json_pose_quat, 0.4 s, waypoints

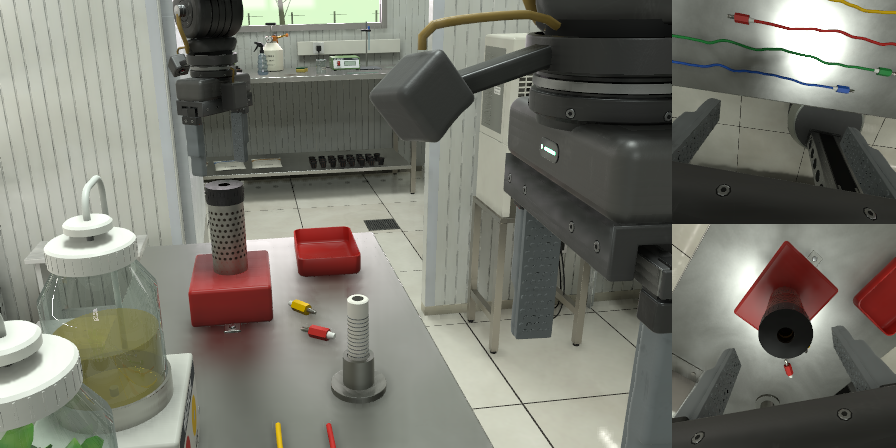R 672 -255 1113, 0 0 -100, -55 -84 0, 84. L 435 414 1160, 0 0 -100, 0 -100 0, 110. Base. Camera 559 657 1323, -6 -94 -33, -100 7 -2
{"right": {"position": [0.672, -0.255, 1.113], "rotation": [0.001, 0.958, -0.286, 0.000], "gripper": 0.084}, "left": {"position": [0.435, 0.414, 1.160], "rotation": [0.000, 1.000, 0.000, 0.000], "gripper": 0.110}, "base": [0.000, 0.000, 0.000]}

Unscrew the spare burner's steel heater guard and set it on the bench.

{"right": {"position": [0.671, -0.255, 1.047], "rotation": [0.001, 0.952, -0.307, -0.001]}}
